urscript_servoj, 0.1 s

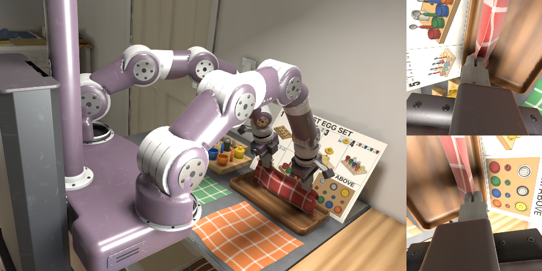R joints -2 49 23 66 -3 17 -85, 643 -171 910, 41 0 -91, 91 0 41, 2. L joints -21 57 19 56 -20 26 -52, 642 -2 911, 42 0 -91, -91 -1 -42, 2. Torso joints 752. Base. Camera -264 -609 1474, 62 66 -42, 76 -64 11
servoj([-0.0391, 0.8605, 0.4013, 1.1489, -0.0609, 0.3023, -1.4803]) # right
rq_move(250) # right
servoj([-0.3728, 0.9873, 0.3260, 0.9835, -0.3546, 0.4562, -0.9021]) # left
rq_move(250) # left
set_torso([0.752])
set_base([0.000, 0.000, 0.0000])

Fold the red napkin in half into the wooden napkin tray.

servoj([-0.0388, 0.8447, 0.4312, 1.1825, -0.0721, 0.2553, -1.4683]) # right
servoj([-0.3812, 0.9686, 0.3637, 1.0108, -0.3965, 0.4170, -0.8502]) # left
